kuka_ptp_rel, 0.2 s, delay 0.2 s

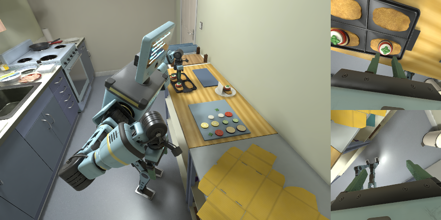R joints 157 76 -96 113 112 -115 41, 378 -411 256, 0 0 -100, 0 -100 0, 110. L joints -50 48 100 130 96 -109 34, 156 556 120, 0 0 -100, 59 -81 0, 34. Torso joints 388. Base. Camera 565 -743 823, -31 72 -62, 93 36 -6

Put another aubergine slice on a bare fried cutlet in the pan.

R: PTP_REL {A1 0.32, A2 -0.09, A3 0.21, A4 0.59, A5 0.43, A6 -0.17, A7 0.78}
L: PTP_REL {A1 0.10, A2 -0.47, A3 -0.19, A4 -0.39, A5 -0.20, A6 0.13, A7 -0.87}
SET_base({forward 22.9, left -21.6, turn_left -3.51})
